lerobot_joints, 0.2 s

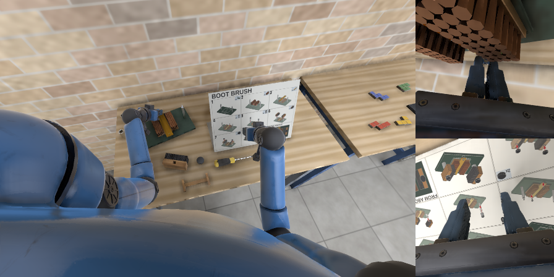R joints -20 5 121 0 -86 0, 541 -47 148, 60 22 -77, -34 94 0, 48. L joints 35 10 92 30 -66 -39, 586 447 54, 73 -4 -68, 2 100 -4, 9. Torso joints 709. Base. Head 17 59. Camera 94 19 769, 49 15 -86, 29 -96 0
{"right_j1.pos": -20.1, "right_j2.pos": 4.9, "right_j3.pos": 120.6, "right_j4.pos": 0.0, "right_j5.pos": -85.6, "right_j6.pos": 0.3, "right_grip.pos": 52, "left_j1.pos": 35.1, "left_j2.pos": 10.2, "left_j3.pos": 92.2, "left_j4.pos": 30.0, "left_j5.pos": -65.5, "left_j6.pos": -38.6, "left_grip.pos": 10, "t1.pos": 709.3, "forward.pos": 0.0, "left.pos": 0.0, "turn_left.pos": 0.0, "pan.pos": 16.7, "tilt.pos": 59.4}

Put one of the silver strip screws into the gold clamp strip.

{"right_j1.pos": -20.1, "right_j2.pos": 5.0, "right_j3.pos": 120.5, "right_j4.pos": 0.0, "right_j5.pos": -85.7, "right_j6.pos": 0.4, "right_grip.pos": 52, "left_j1.pos": 35.1, "left_j2.pos": 10.3, "left_j3.pos": 91.7, "left_j4.pos": 29.9, "left_j5.pos": -65.5, "left_j6.pos": -38.6, "left_grip.pos": 0, "t1.pos": 709.1, "forward.pos": 0.0, "left.pos": 0.1, "turn_left.pos": 0.0, "pan.pos": 16.7, "tilt.pos": 59.4}
